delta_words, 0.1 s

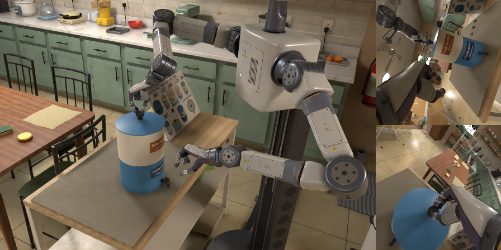R -182 601 1195, -1 100 -1, -95 0 30, 16, tips 15 31 125, 24 61 126, 6 62 125, -10 40 66, -21 39 60. L -8 695 927, -67 74 -5, 45 35 -82, 13, tips 15 -28 124, 15 -67 126, 6 -44 74, -10 -40 66, -22 -39 59. Base. Camera 1776, 1 49 87, 100 -3 0

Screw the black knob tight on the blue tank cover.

R right 1 down 5 near 1 cw 30 close 4t501503499i500500500m500497500l500500500 L left 1 tipaway 0 open 1t500500500i500500499m500500500r500500500l500500500 B500500500
